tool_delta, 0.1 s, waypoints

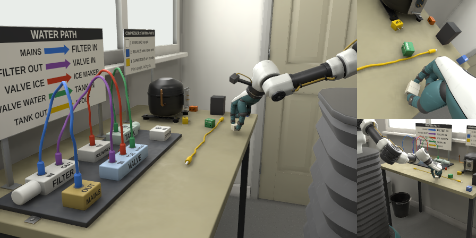R 208 321 1110, -13 99 -6, -30 2 95, 11, tips 16 29 124, 16 64 126, 7 45 63, -10 42 56, -22 41 51. Base. Camera 353, 0 26 97, 100 0 0

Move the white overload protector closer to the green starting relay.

R490503511495503514489t501514496i502486495m500499500r500499500l501499501 B500500500
